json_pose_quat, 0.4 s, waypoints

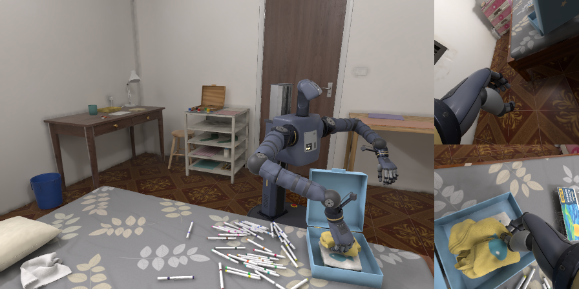R 518 -362 104, -34 36 -87, 88 -20 -43, 0, tips 24 52 120, 21 65 127, 4 49 121, -12 52 122, -28 54 109. L 430 271 177, 6 -6 -100, -77 64 -9, 34, tips 15 -23 124, 21 -71 125, 4 -72 125, -13 -72 122, -28 -74 109. Base. Camera 932 -1333 791, -75 60 -28, 62 78 0
{"right": {"position": [0.518, -0.362, 0.104], "rotation": [0.254, -0.775, -0.578, 0.027], "gripper": 0.000, "thumb": [0.024, 0.052, 0.120], "index": [0.021, 0.065, 0.127], "middle": [0.004, 0.049, 0.121], "ring": [-0.012, 0.052, 0.122], "little": [-0.028, 0.054, 0.109]}, "left": {"position": [0.430, 0.271, 0.177], "rotation": [0.014, -0.425, 0.904, -0.040], "gripper": 0.034, "thumb": [0.015, -0.023, 0.124], "index": [0.021, -0.071, 0.125], "middle": [0.004, -0.072, 0.125], "ring": [-0.013, -0.072, 0.122], "little": [-0.028, -0.074, 0.109]}, "base": [0.000, 0.000, 0.000]}

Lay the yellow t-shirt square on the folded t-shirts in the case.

{"right": {"position": [0.523, -0.369, 0.097], "rotation": [0.250, -0.783, -0.569, 0.031], "thumb": [0.022, 0.079, 0.101], "index": [0.020, 0.034, 0.113], "middle": [0.004, 0.046, 0.119], "ring": [-0.013, 0.052, 0.122]}, "left": {"position": [0.431, 0.270, 0.177], "rotation": [0.015, -0.431, 0.901, -0.040], "gripper": 0.033, "index": [0.021, -0.070, 0.126], "middle": [0.004, -0.071, 0.126]}}
